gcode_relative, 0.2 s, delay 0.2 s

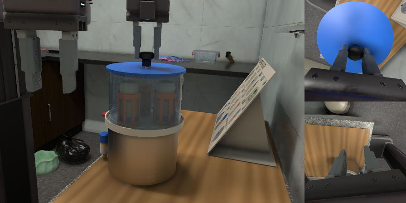R 389 -388 293, 0 0 -100, -97 -25 0, 41. L 435 -96 314, 0 0 -100, 96 28 0, 35. Base. Camera 636 -704 375, -28 92 -27, 95 30 4

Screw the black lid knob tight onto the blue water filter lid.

T2 G91 G1 X0.0 Y-0.1 Z0.0 A0.4 B0.2 C-21.9 S31.2
